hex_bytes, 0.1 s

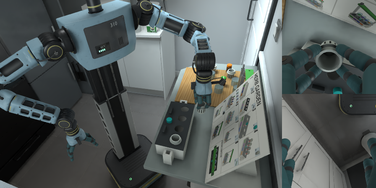R -398 767 569, 0 100 0, 82 0 58, 112, tips 19 -66 131, 19 66 131, -19 66 131, -19 -66 131. L 194 616 651, 0 100 0, -2 0 -100, 20, tips 19 17 131, 19 -19 131, -19 -19 131, -19 19 131. Base. Camera 761, -9 62 78, 99 14 0

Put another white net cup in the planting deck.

8008008008008008000008008008008008008008008008008008008007158C77FE80F7F48B3F31800800800800800800800800800800800800800800800
